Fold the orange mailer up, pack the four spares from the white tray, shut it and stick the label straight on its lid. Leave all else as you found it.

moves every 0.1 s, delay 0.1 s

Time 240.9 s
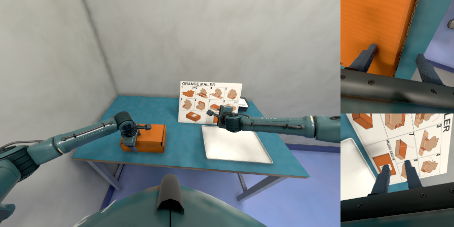C541 R570610376514550585508413549030e610546285 L451632341501598518496518402082e391574285 E500542

L499511494493501500500
L499511497496500501500
L500510498
L500506499499500500500
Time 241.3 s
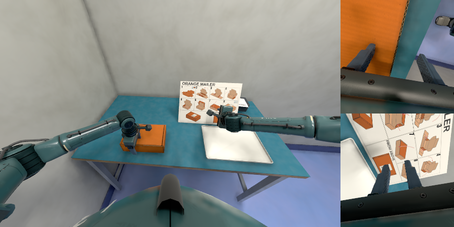C541 R570610376514550585508413549030e610546285 L451636338501600507495507400085e393575286 E500542

L499499500
L496480504
L490461512499500500460
L477462524498500500460
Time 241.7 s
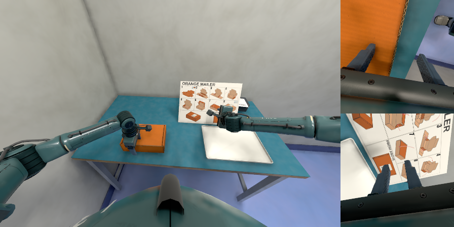C541 R570610376514550585508413549030e610546285 L450635338501600506495506400084e393574286 E500542

L464478534497500501460
L457489540496500501460
L457490541496500500460
L457490541497500500467
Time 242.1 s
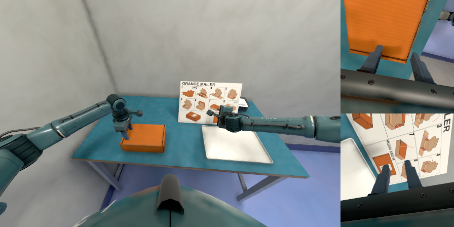C541 R570610376514550585508413549030e611546285 L437623351500600502495502400052e393567290 E500542

L460491539498500501500
L474494525498500501500
hold
L499500501
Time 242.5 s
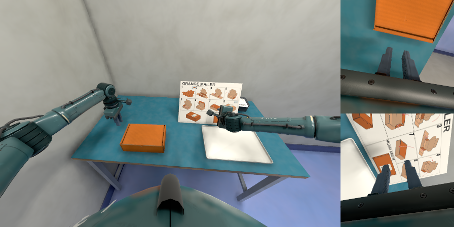C541 R570610376514550585508413549030e610546285 L422620366501600497495497400019e398562296 E500542

hold
hold
B501498500
B502494500
